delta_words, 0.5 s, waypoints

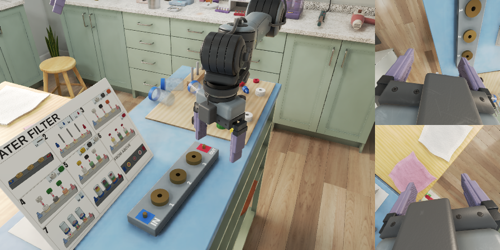R -470 285 1138, -44 88 -20, -42 0 91, 94. L 62 426 529, 0 100 0, -67 0 75, 94. Base. Camera 638, -1 58 82, 100 1 0

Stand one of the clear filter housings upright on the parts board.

R right 0 L left 42 down 12 away 197 tipnear 7 cw 14 tipleft 10 B500500500
